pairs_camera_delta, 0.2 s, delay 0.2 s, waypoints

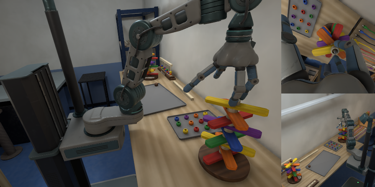R 276 1 474, 8 91 41, -15 42 -89, 148, tips 0 -126 136, 39 0 162, 0 41 161, -126 0 136. Base. Camera 498, -8 -91 -42

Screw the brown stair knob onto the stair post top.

position x=-5 y=-6 z=+4 rotation rx=+0.1 ry=+0.0 rz=-0.2 grip=-35 thumb thumb_x=+0 thumb_y=+41 thumb_z=+22 index index_x=+2 index_y=+0 index_z=-4 middle middle_x=+0 middle_y=+0 middle_z=-4 ring ring_x=+44 ring_y=+0 ring_z=+22 | base forward=+0 left=+0 turn_left=+0.0
